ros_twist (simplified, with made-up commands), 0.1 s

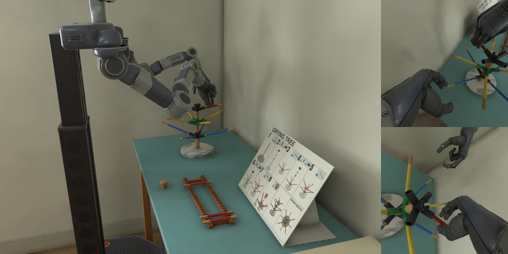R 526 155 272, 30 -18 -94, 52 85 0, 17, tips 15 30 124, 24 62 125, 7 63 125, -10 42 59, -22 41 53. L 523 395 279, -31 -19 -93, -86 48 19, 43, tips 15 -18 125, 24 -76 125, 6 -76 125, -10 -40 66, -21 -39 60. Base. Camera 158 -1484 718, 15 94 -32, 99 -17 -3

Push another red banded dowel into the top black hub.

right_twist: {linear: {x: 0.000, y: 0.000, z: 0.000}, angular: {x: 0.00, y: 0.00, z: 0.00}}
right_gripper: {position: 0.019}
right_thumb: {thumb_x: 0.000, thumb_y: 0.000, thumb_z: 0.000}
right_index: {index_x: 0.000, index_y: 0.000, index_z: 0.000}
right_middle: {middle_x: 0.000, middle_y: 0.000, middle_z: 0.000}
right_ring: {ring_x: 0.001, ring_y: 0.016, ring_z: -0.011}
right_little: {little_x: 0.000, little_y: 0.000, little_z: 0.000}
left_twist: {linear: {x: 0.000, y: 0.000, z: 0.000}, angular: {x: 0.00, y: 0.00, z: 0.00}}
left_gripper: {position: 0.043}
left_thumb: {thumb_x: 0.000, thumb_y: 0.000, thumb_z: 0.000}
left_index: {index_x: 0.000, index_y: 0.000, index_z: 0.000}
left_middle: {middle_x: 0.000, middle_y: 0.000, middle_z: 0.000}
left_ring: {ring_x: 0.000, ring_y: 0.000, ring_z: 0.000}
left_little: {little_x: 0.000, little_y: 0.000, little_z: 0.000}
cmd_vel: {linear: {x: 0.000, y: 0.000}, angular: {z: 0.00}}
